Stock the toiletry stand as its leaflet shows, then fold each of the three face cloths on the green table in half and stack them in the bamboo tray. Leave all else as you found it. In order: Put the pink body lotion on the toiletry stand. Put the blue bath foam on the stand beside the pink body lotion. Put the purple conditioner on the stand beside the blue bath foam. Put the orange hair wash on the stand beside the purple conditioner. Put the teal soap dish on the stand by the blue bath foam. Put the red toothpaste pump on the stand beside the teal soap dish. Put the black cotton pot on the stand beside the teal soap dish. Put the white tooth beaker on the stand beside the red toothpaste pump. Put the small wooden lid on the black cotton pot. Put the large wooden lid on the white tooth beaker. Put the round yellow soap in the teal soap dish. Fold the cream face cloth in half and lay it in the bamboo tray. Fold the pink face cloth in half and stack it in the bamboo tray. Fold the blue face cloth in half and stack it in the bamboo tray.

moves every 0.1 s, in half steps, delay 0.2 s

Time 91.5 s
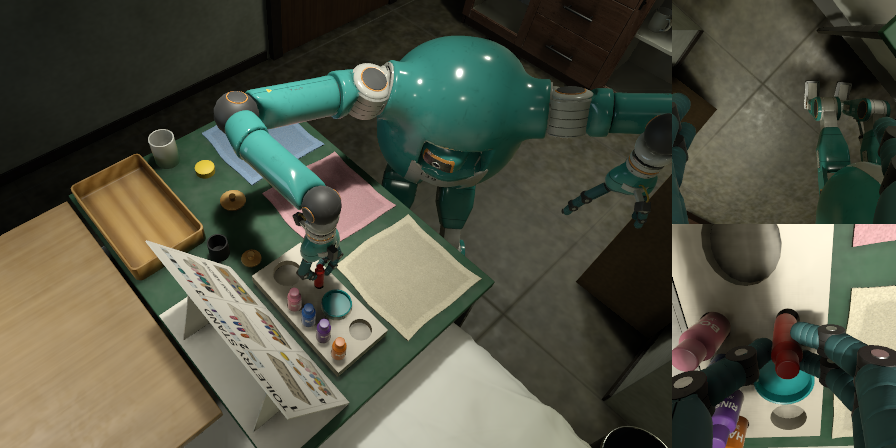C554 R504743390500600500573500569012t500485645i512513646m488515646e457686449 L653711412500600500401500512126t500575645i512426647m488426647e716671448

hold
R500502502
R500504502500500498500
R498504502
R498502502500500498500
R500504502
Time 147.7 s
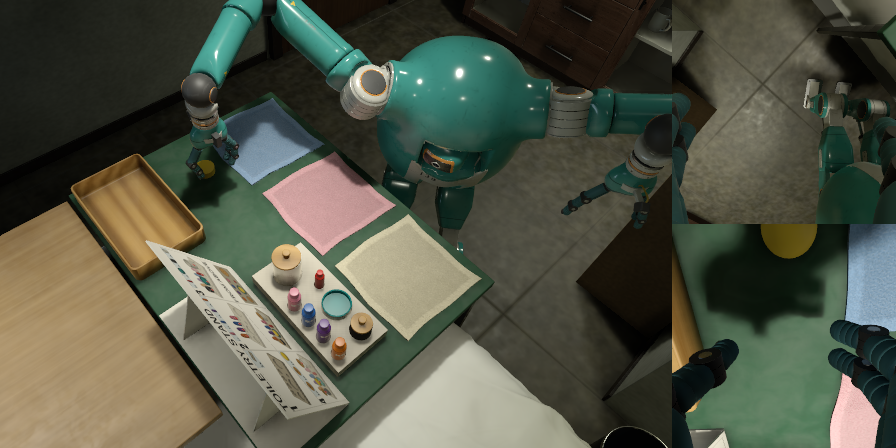C554 R436741463500600500574500567065t500458645i512541646m488541647e467664531 L651710410500600500401500515126t500575645i512426647m488426647e714671442

B506502449
B505502460
B503501479
hold
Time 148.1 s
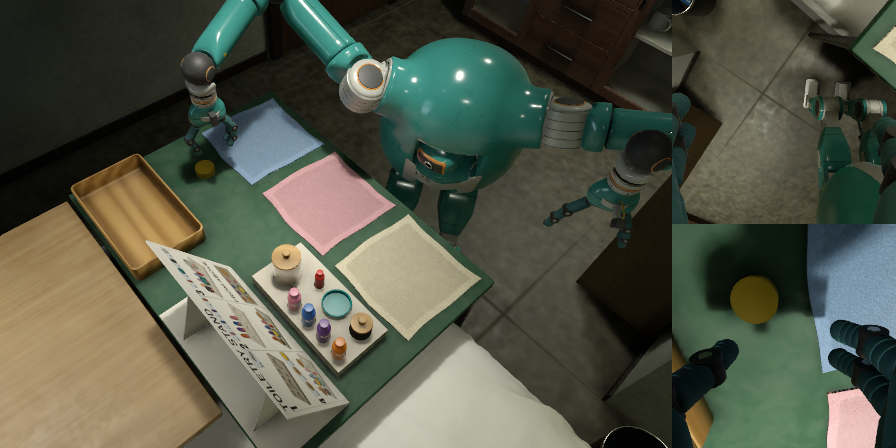C554 R432741483500600500583500555065t500458645i512541646m488541647e473664546 L637711399501600500404500529126t500575645i512426647m488426647e704671422

hold
hold
hold
hold
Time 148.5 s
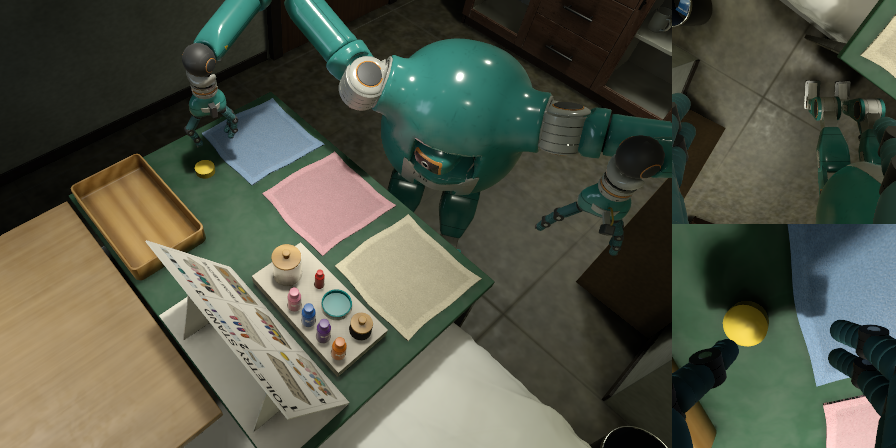C554 R432741486500600500584500554065t500458645i512541646m488541647e473664546 L635711398500600500405500531126t500575645i512426647m488426647e704671421

R494504493
R487510489
R482516484
R479518480
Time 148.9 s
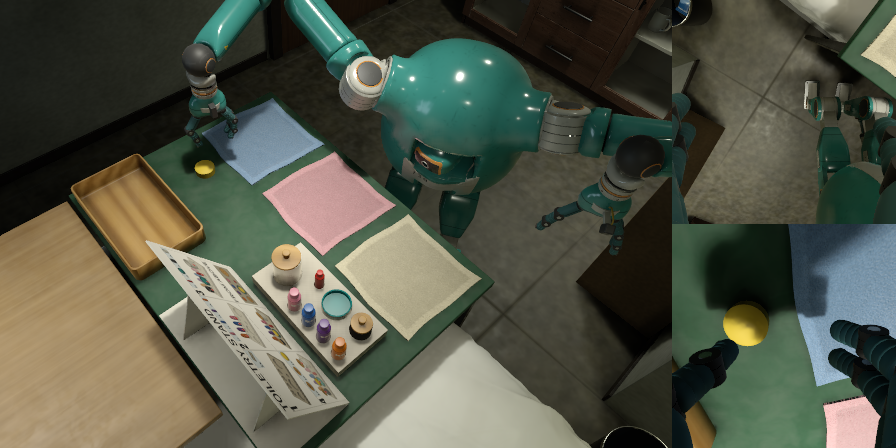C554 R431741485500600500584500554065t500458645i512541646m488541647e472665545 L635711398500600500405500531126t500575645i512426647m488426647e704671421

R476520477
R473522473
R476528477
R484532483
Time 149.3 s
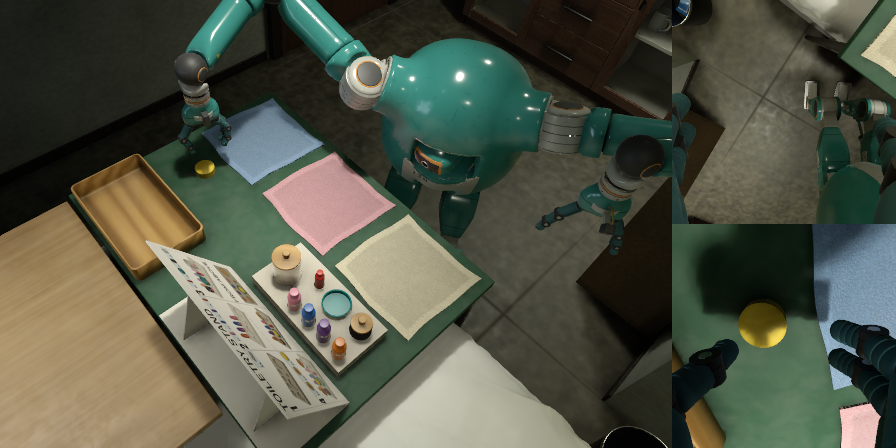C554 R426745481500600500584500554065t500458645i512541646m488541647e466666539 L635711398500600500405500531126t500575645i512426647m488426647e704671421

R492532492
R497530497
R500524500
R500518500e496508501
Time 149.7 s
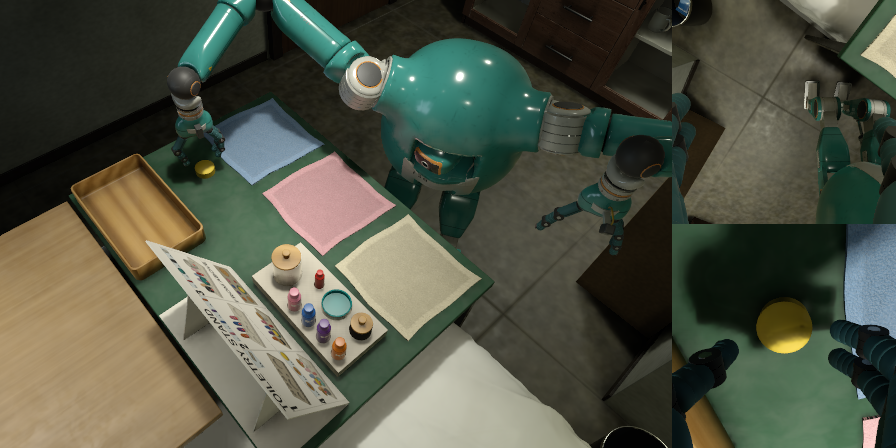C554 R423752478500600500584500554065t500458645i512541646m488541647e463667535 L635711398500600500405500531126t500575645i512426647m488426647e704671421

hold
hold
hold
R500506500
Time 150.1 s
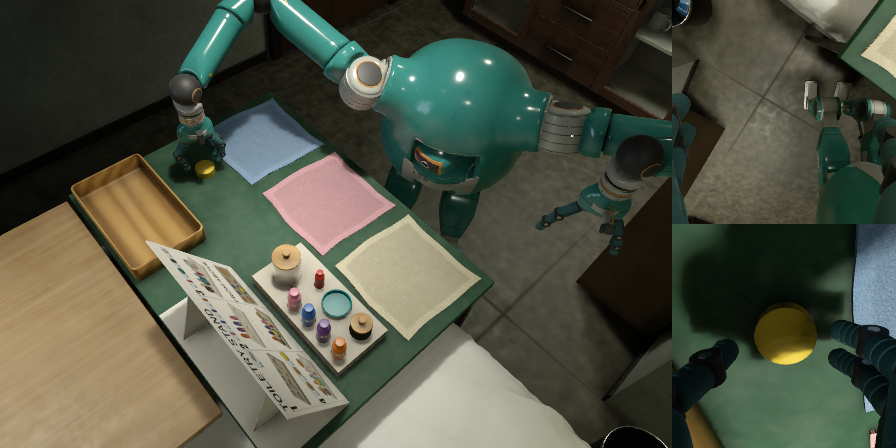C554 R423755478500600500584500554065t500458645i512541646m488541647e462668535 L635711398500600500405500531126t500575645i512426647m488426647e704671421

R500512500
R500514498
R500514498
R502514498
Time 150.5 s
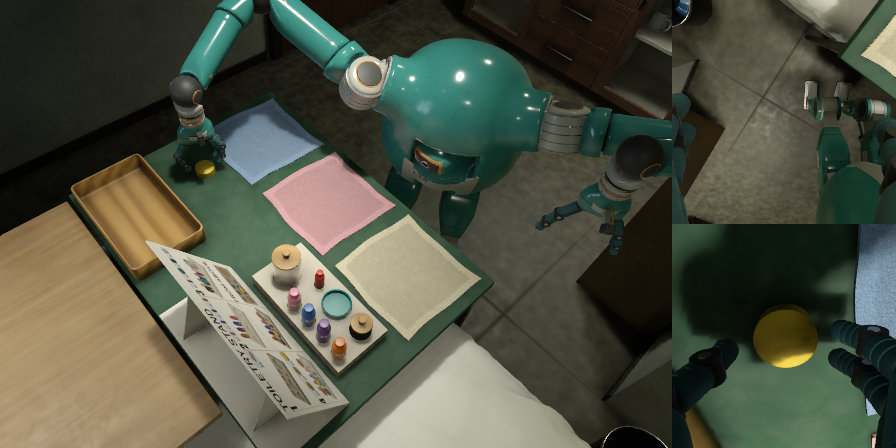C554 R423757478500600500584500554065t500458645i512541646m488541647e462668535 L635711398500600500405500531126t500575645i512426647m488426647e704671421

R502514498
R500514498
R500512500
hold
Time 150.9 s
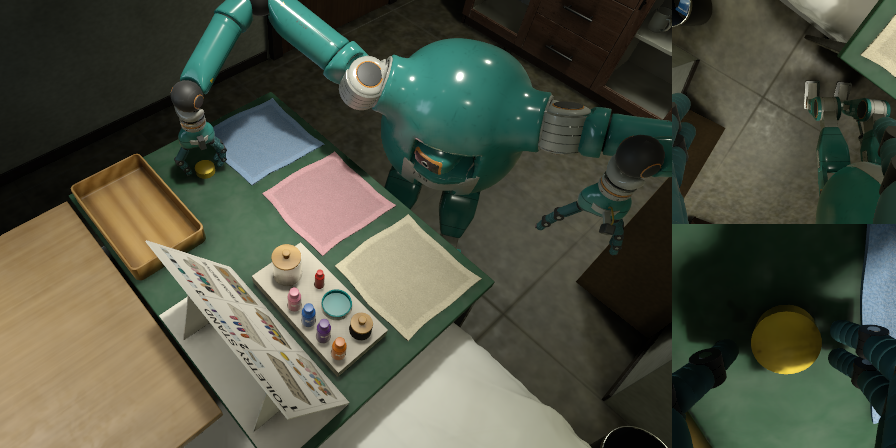C554 R424760477500600500584500554065t500458645i512541646m488541647e461669533 L635711398500600500405500531126t500575645i512426647m488426647e704671421

hold
hold
Rt500505500i500495500m500495500
hold
Rt500505500i500495500m500495500
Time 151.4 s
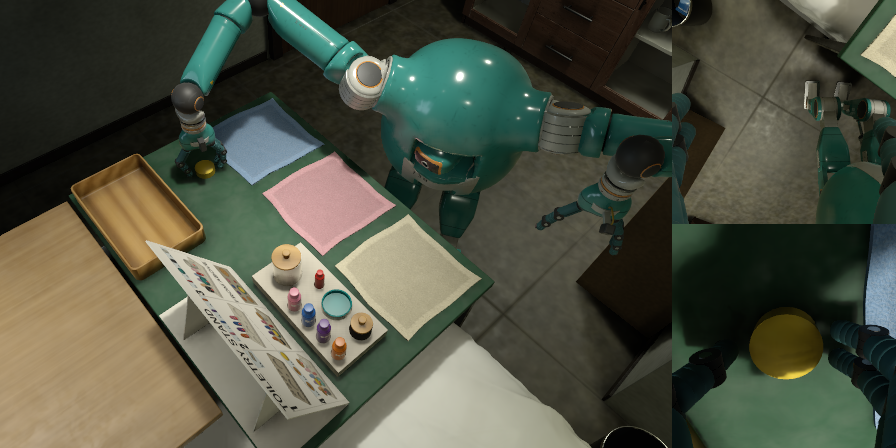C554 R424761477500600500584500554064t500459645i512540646m488540647e461669533 L635711398500600500405500531126t500575645i512426647m488426647e704671421

Rt500505500i500495500m500495500
Rt500505500i500495500m500495500
Rt500505500i500495500m500495500
Rt500505500i500495500m500495500
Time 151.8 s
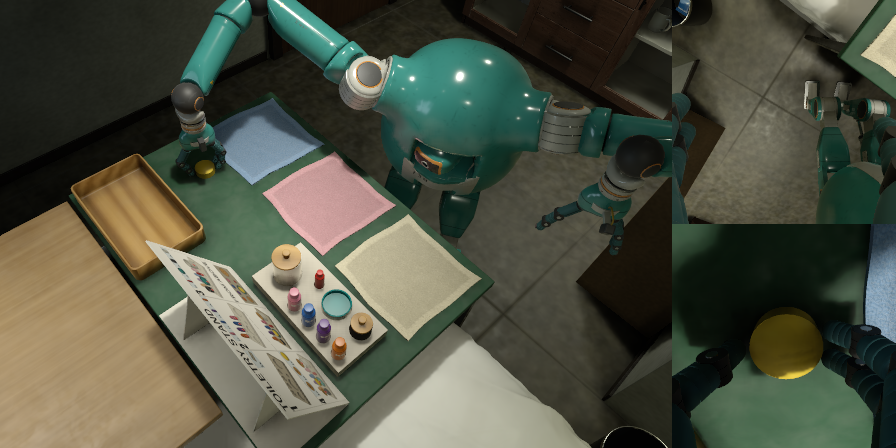C554 R424761477500600500584500554051t500465645i512534646m488534647e461669533 L635711398500600500405500531126t500575645i512426647m488426647e704671421

Rt500505500i500495500m500495500
Rt500501500i500499500m500499500
Rt500505499i500497499m500496499
Rt500509498i500493499m500493499
Rt500512497i500491498m500491498
hold
Rt500512497i500491498m500491498
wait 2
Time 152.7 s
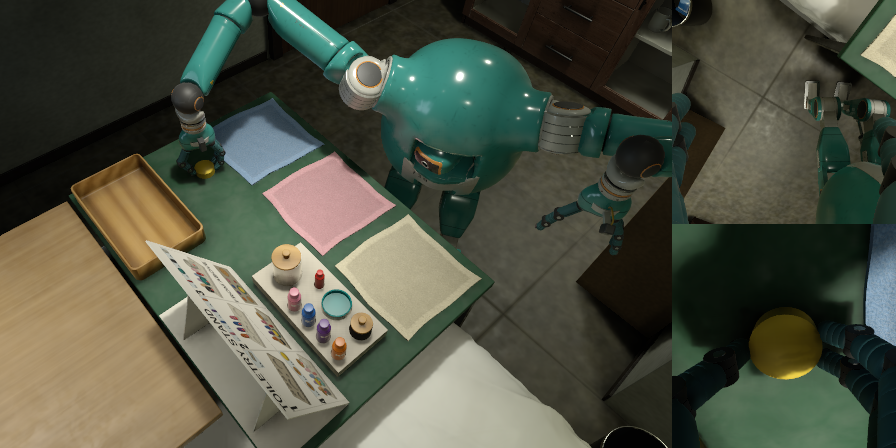C554 R424761477500600500584500554045t500469645i512531646m488530647e461669533 L635711398500600500405500531126t500575645i512426647m488426647e704671421

R500490500
R500480500
R500468500
R502460500500502500500
R507454496
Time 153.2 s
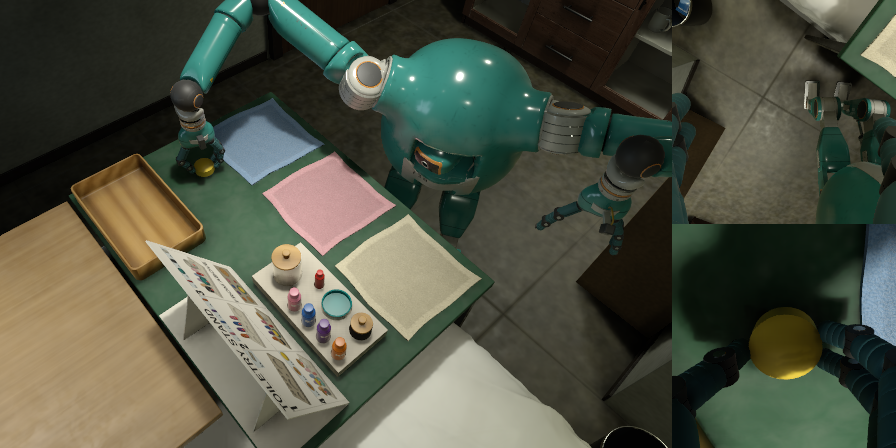C554 R424757477500600500584500554045t500469645i512531646m488530647e462668534 L635711398500600500405500531126t500575645i512426647m488426647e704671421

R514452489e509500512
R533462472500504500500
R550476458500506500500
R562484449500506500500
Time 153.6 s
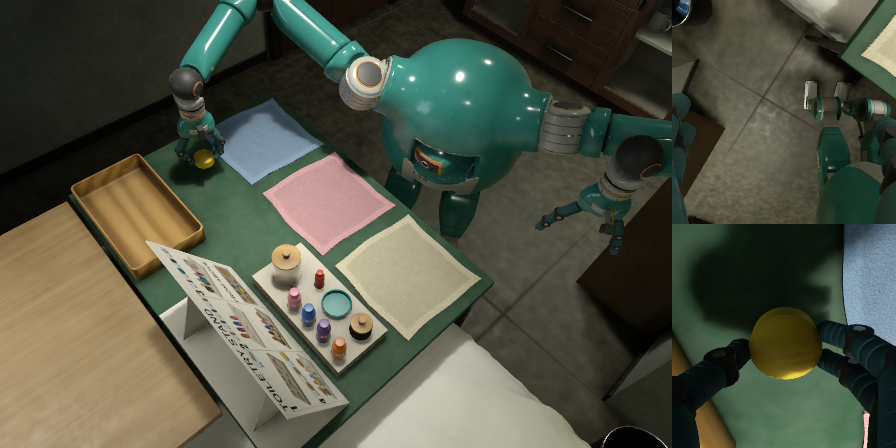C554 R427748474500600500585500552045t500469645i512531646m488530647e464667536 L635711398500600500405500531126t500575645i512426647m488426647e704671421

R566486446500508498500
R568486446500508498500e483508481
R568484446500508500500
R567484444500508500500
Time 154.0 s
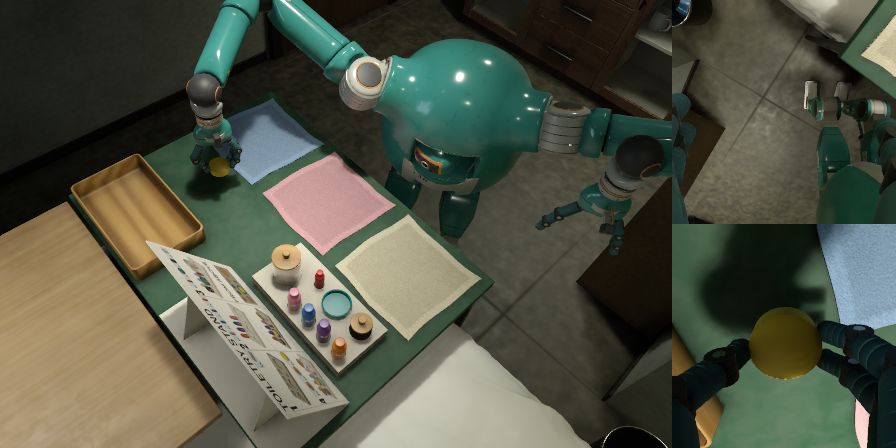C554 R441744463500600500588500547045t500469645i512531646m488530647e462667533 L635710398500600500405500531126t500575645i512426647m488426647e704671421

R566486446500508498500
R566484446500508498500
R568484446500508500500
R567484444500506500500
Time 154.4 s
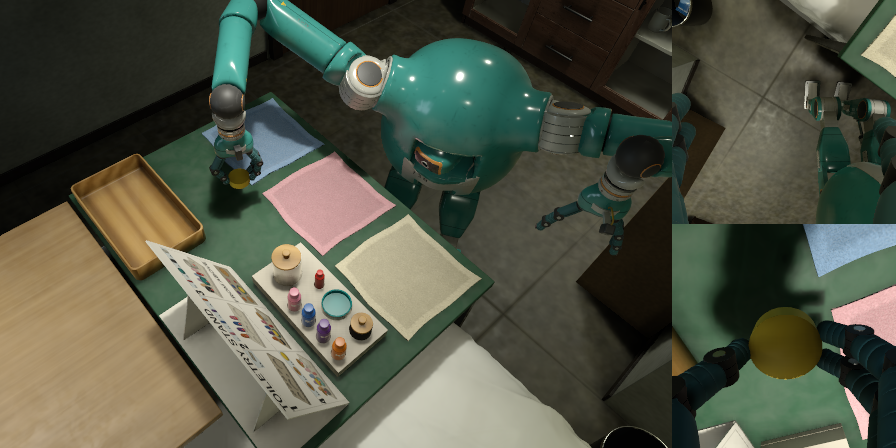C554 R455741451500600500591500542045t500469645i512531646m488530647e457669525 L635711398500600500405500531126t500575645i512426647m488426647e704671421

R567486444500506498500
R568484446500508498500
R568484446500508500500
R568484446500508500500
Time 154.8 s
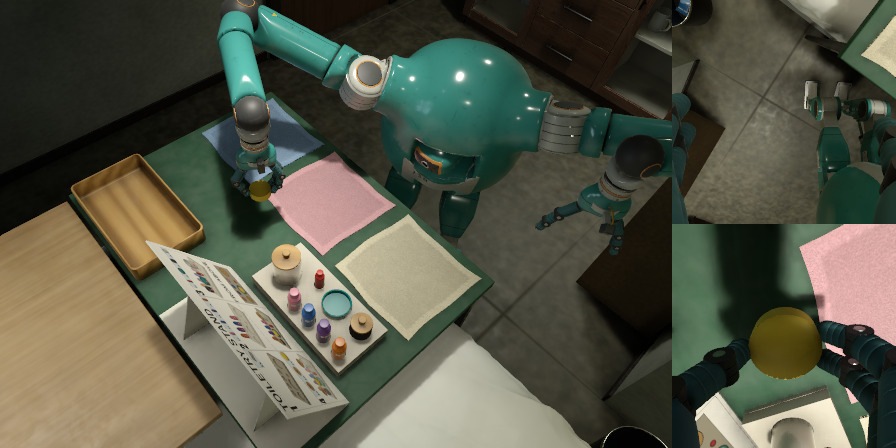C554 R470737440500600500593500537045t500469645i512531646m488530647e451673512 L635711398500600500405500531126t500575645i512426647m488426647e704671421

R567486444500508498500
R565488442500508498500e492520410
R562492439500510500500
R559496435498510500500
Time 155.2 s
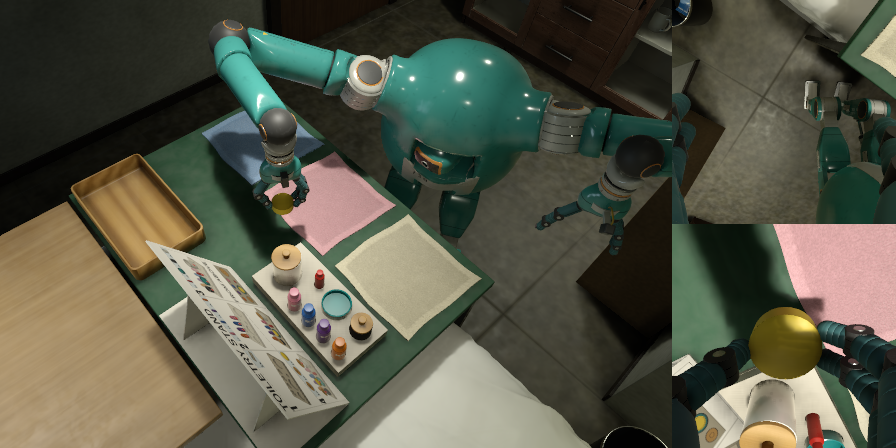C554 R484734428500600500595500531045t500469645i512531646m488530647e447678493 L635711398501600500405500531126t500575645i512426647m488426647e704671421

R557500434500510500500
R557500434500510498500
R557500434500512500500
R557500434500512500500
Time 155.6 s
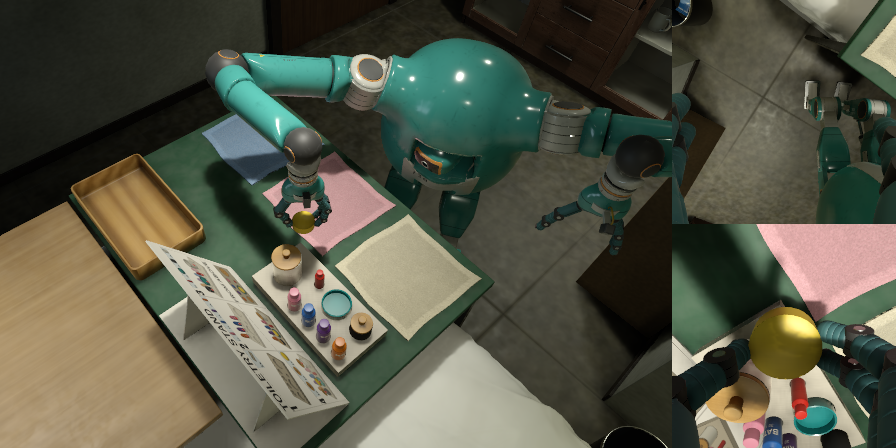C554 R497734414500600500597500524045t500469645i512531646m488530647e450682472 L635711398501600500405500531126t500575645i512426647m488426647e704671421

R557500434498510500500
R552500431498510500500
R543500427500510500500
R529504420500508498500e542502439
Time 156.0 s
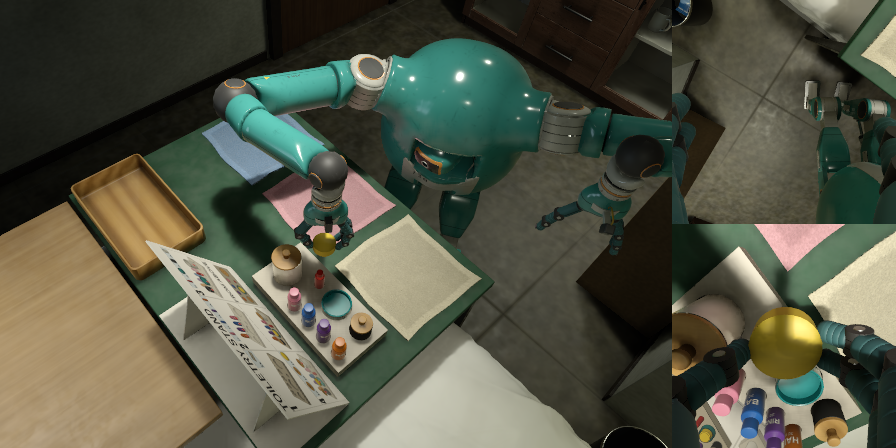C554 R508734399500600500599500516045t500469645i512531646m488530647e457685453 L635711398500600500405500531126t500575645i512426647m488426647e704671421

R518506418498506498500
R511508424498506500500
R510514434
R507530457498502500500
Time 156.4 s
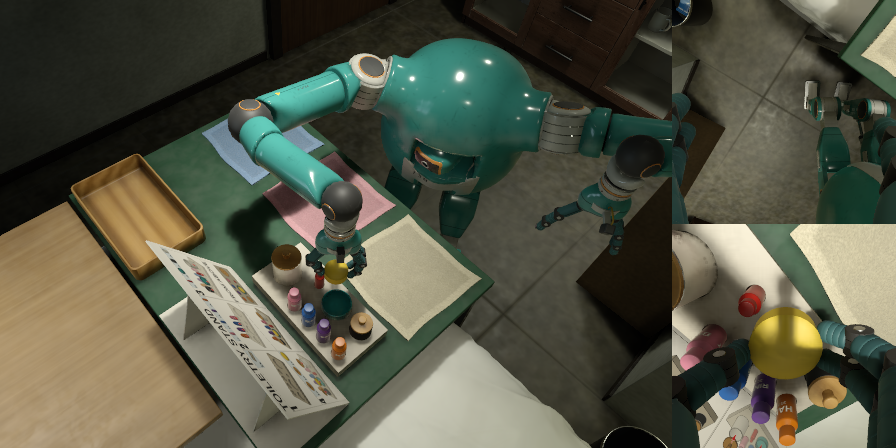C554 R513735382500600501599500510045t500469645i512531646m488530647e467686440 L635711398500600500405500531126t500575645i512426647m488426647e704671421

R502544481
R499544496
R500536500
R500526500
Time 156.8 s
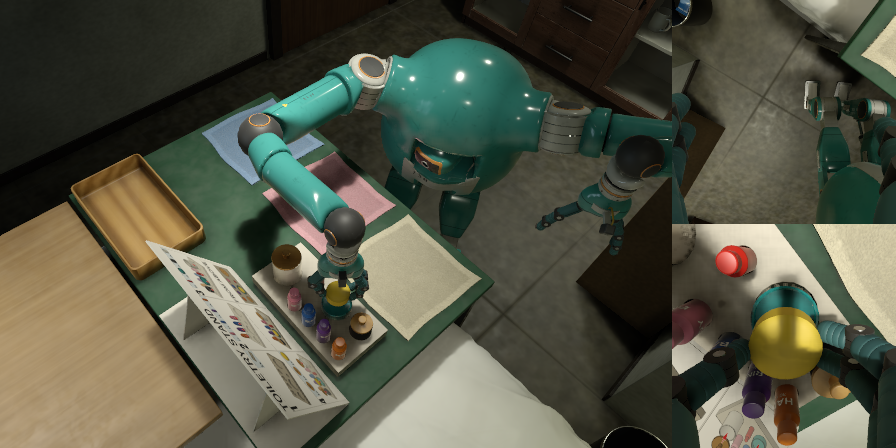C554 R514743376500600500600500509045t500469645i512531646m488530647e470690437 L635711398500600500405500531126t500575645i512426647m488426647e704671421

R500518500
R500510500
hold
hold
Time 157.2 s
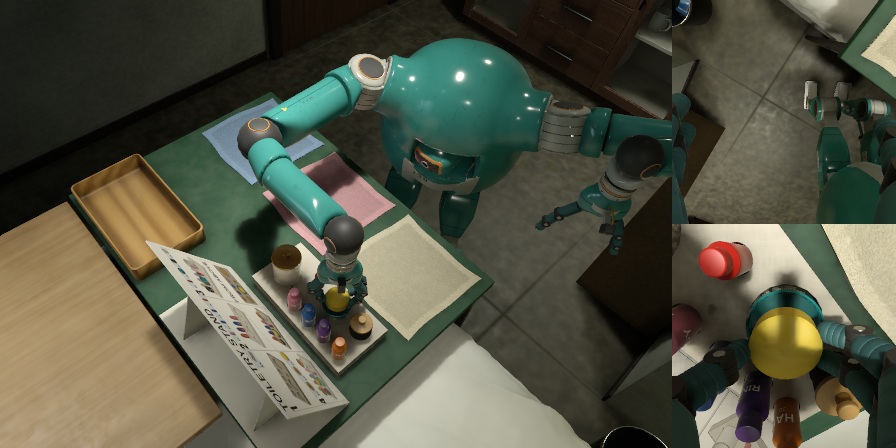C554 R514747376500600500600500509045t500469645i512531646m488530647e469692437 L635711398500600500405500531126t500575645i512426647m488426647e704671421

hold
R500502502
R498504502
R498504502
R500504502
R500506500
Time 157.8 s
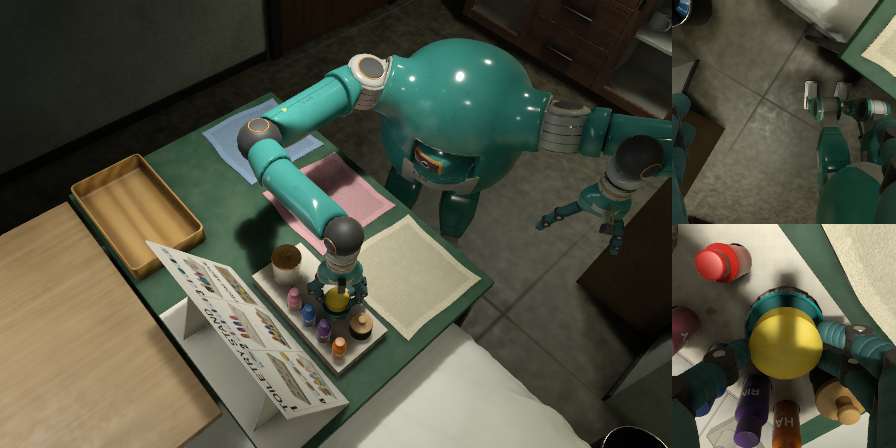C554 R514748376500600500600500509045t500469645i512531646m488530647e469693437 L635711398500600500405500531126t500575645i512426647m488426647e704671421

R500506500
R500506500
R500506500
R500508500
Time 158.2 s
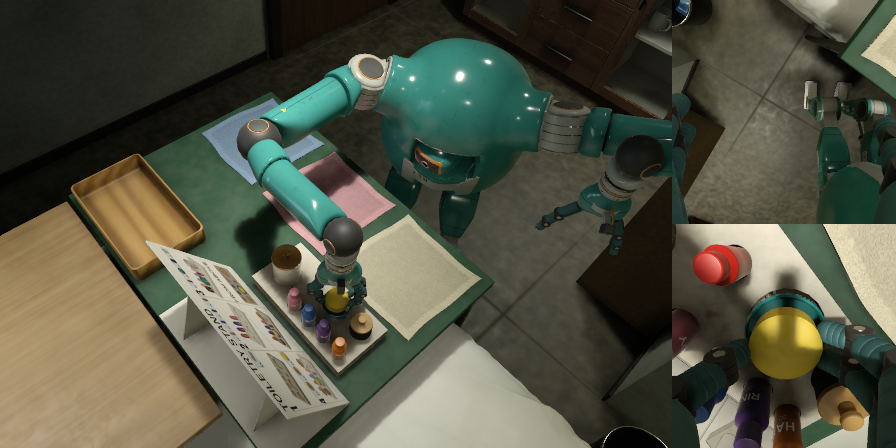C554 R514749377500600500600500509045t500469645i512531646m488530647e469693437 L635711398500600500405500531126t500575645i512426647m488426647e704671421

R500508500
R500506500
R500504500
hold
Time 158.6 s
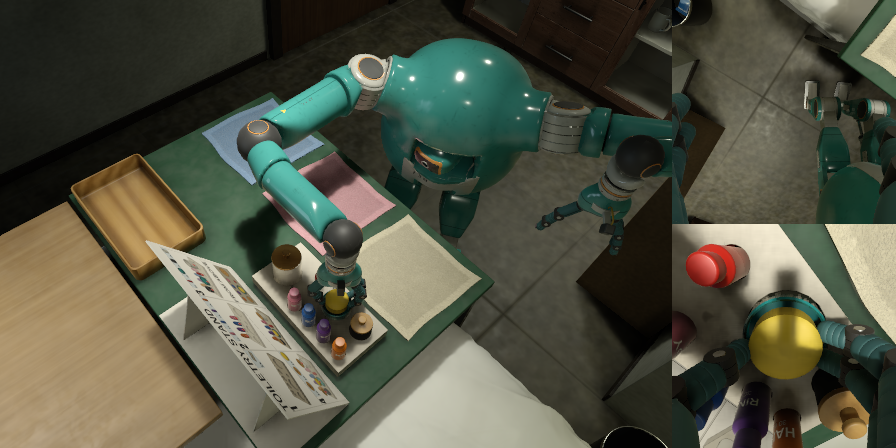C554 R514751377500600500600500509045t500469645i512531646m488530647e469694437 L635711398500600500405500531126t500575645i512426647m488426647e704671421

hold
Rt500508499i500493499m500493499
Rt500503500i500498500m500498500
Rt500499500i500501500m500501500
Rt500498500i500502500m500502500
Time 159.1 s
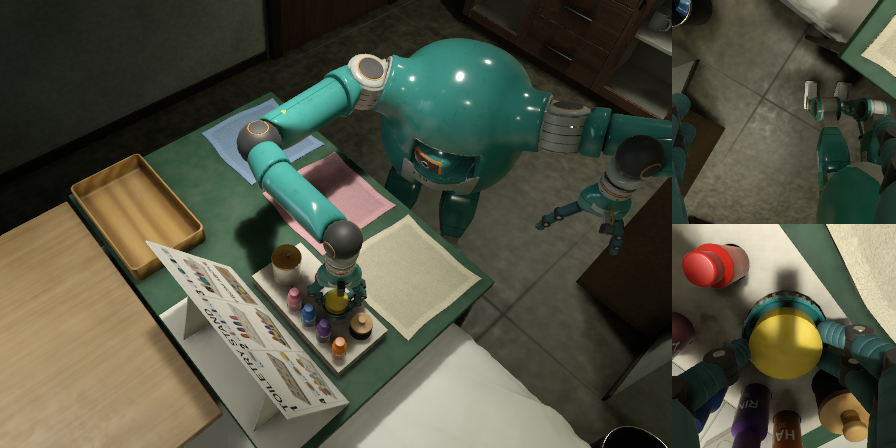C554 R514751377500600500600500509045t500468645i512531646m488530647e469694437 L635711398500600500405500531126t500575645i512426647m488426647e704671421

Rt500497500i500504500m500504500
Rt500496500i500505500m500505500
Rt500496500i500505500m500507500
Ri500503500m500507500
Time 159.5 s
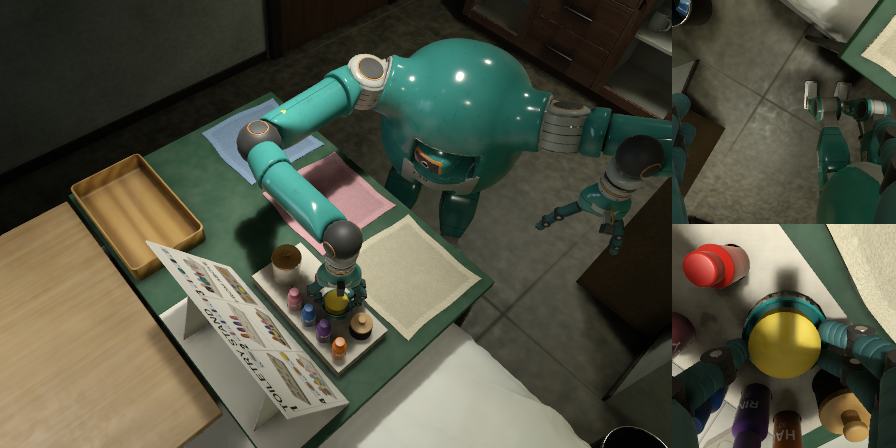C554 R514751377500600500600500509050t500465646i512534647m488532647e469694437 L635711398500600500405500531126t500575645i512426647m488426647e704671421

Rt500498500m500503500
hold
Rm500499500
hold
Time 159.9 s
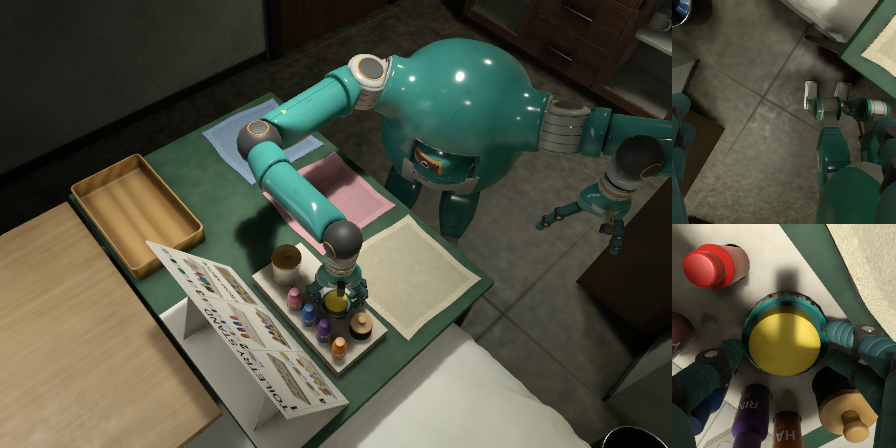C554 R514751377500600500600500509059t500462646i512537647m488538647e469694437 L635711398500600500405500531126t500575645i512426647m488426647e704671421

hold
R500490500 L496502501500496500500t500492500i500509500m500509500
R500480500 L490504500500492500500t500488500i500512500m500512500
R500470500 L486508501500488500500t500489500i500511500m500511500
R500464500 L482510502500484500500t500491499i500511499m500511499
R500456500 L478510503500480500500t500493500i500511500m500511500
R500450502 L474512504500478500500t500494500i500511500m500511500
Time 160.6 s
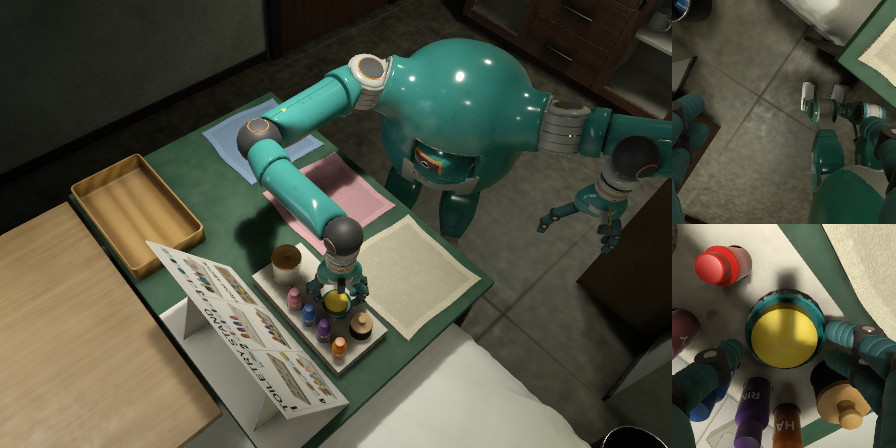C554 R514746377500600500600500509059t500462646i512537647m488538647e469692437 L633712398500600500403500524108t500563646i512438647m488438647e702670419

R506450507500494500500 L472514504500476500500t500494500i500512500m500512500
R510458516500488500500 L470516503500474500500t500493500i500512500m500512500
R514476524500482500500 L470516503500472500500t500492500i500512500m500512500
R514494527500478500500 L470514503500472500500t500492500i500512500m500512500
